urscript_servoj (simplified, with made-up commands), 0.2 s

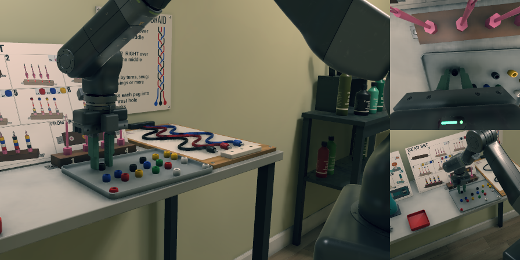R joints -2 59 67 0 54 18, 668 -44 21, 0 0 -100, -27 -96 0, 25. Torso joints 472. Camera 96 579 272, 47 -86 -20, -88 -48 3
servoj([-0.0354, 1.0250, 1.1742, -0.0008, 0.9374, 0.3094])
rq_move(198)
set_torso([0.472])

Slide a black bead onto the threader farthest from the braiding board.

servoj([-0.0353, 1.0274, 1.1744, -0.0009, 0.9349, 0.3095])
rq_move(226)
